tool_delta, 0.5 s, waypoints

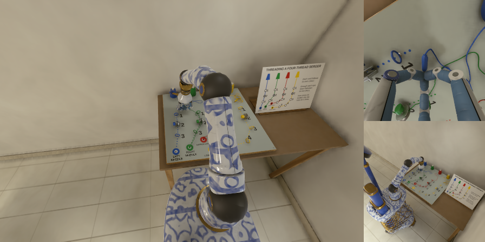R 14 647 622, -4 100 4, 75 0 66, 0, tips 0 -8 133, 7 4 134, -6 3 133. Base. Head -6 51. Camera 1456, 0 78 62, 100 0 0

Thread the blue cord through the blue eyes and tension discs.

R509497498500500464500t500504497i495495496m505498497 B500500500 E501500
